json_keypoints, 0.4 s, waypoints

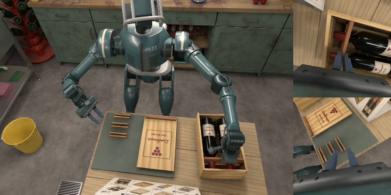R 464 -191 168, 19 55 -82, 94 -33 0, 31. L 597 447 120, 0 1 -100, -100 -7 0, 7. Base. Camera 1056 194 1158, -60 -12 -79, -13 99 -5
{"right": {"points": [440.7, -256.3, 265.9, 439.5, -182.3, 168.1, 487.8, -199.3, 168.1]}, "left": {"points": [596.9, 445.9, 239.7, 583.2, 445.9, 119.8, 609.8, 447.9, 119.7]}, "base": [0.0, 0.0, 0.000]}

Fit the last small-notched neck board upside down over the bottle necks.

{"left": {"points": [597.2, 445.1, 212.7, 586.9, 445.3, 92.8, 606.9, 446.8, 92.7]}, "base": [-0.1, 0.0, 0.000]}
